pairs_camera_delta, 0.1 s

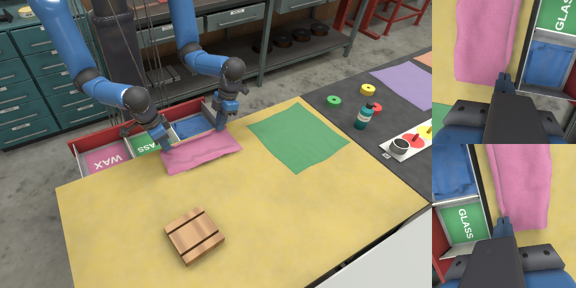R -169 9 971, 25 60 76, 48 60 -64, 2. L 13 -65 1041, -20 78 59, -49 -60 64, 2. Base. Camera 1564, 0 -68 -73

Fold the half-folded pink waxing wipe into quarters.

R: position x=+0 y=+0 z=+0 rotation rx=+0.1 ry=+0.0 rz=+0.0 grip=+26 | L: position x=+0 y=+0 z=+0 grip=+26 | base forward=+0 left=+0 turn_left=+0.0
